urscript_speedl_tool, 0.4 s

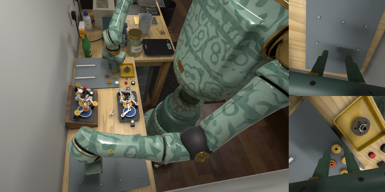R -89 687 618, -1 100 -1, 96 0 -29, 31. L -97 632 115, 0 100 0, 16 0 -99, 40. Base. Camera 731, 10 84 54, 99 -12 0

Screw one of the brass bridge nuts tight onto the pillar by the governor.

speedl(in_tool([0.002, -0.002, 0.002, 0.02, -0.01, -0.05]), a=5) # right
rq_move(182) # right
speedl(in_tool([0.000, 0.000, 0.000, 0.00, 0.00, 0.00]), a=5) # left
rq_move(162) # left
set_base([0.000, 0.000, 0.000])
